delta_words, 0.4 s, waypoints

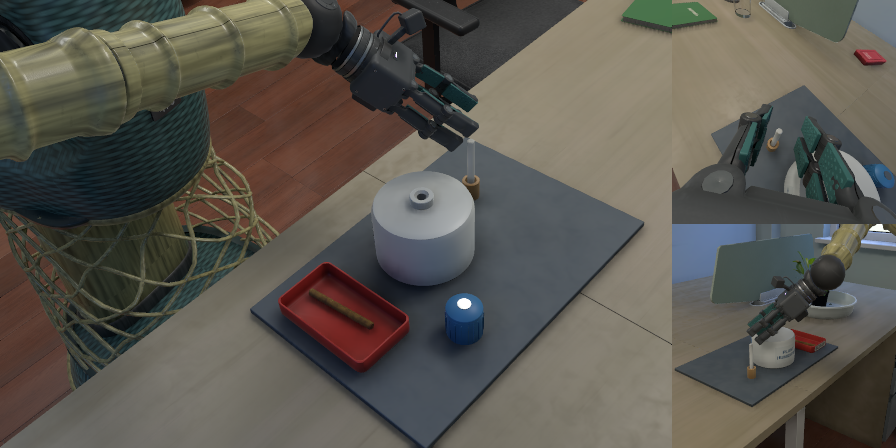R 77 626 810, 75 66 -8, -11 0 -99, 41. Camera 774, -9 70 71, 99 12 0

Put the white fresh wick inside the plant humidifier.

R right 25 down 32 close 19
